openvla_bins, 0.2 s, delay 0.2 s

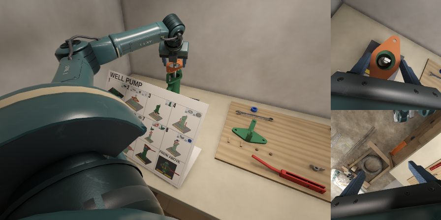R 489 276 -35, 0 76 64, -58 -52 62, 110. L 41 -207 717, 8 28 96, 99 9 -11, 73. Base. Head 54 40. Camera 557, 0 -76 -64

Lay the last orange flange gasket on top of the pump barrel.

128 128 128 128 128 128 255 128 128 128 128 128 128 165 128 128 128 128 128
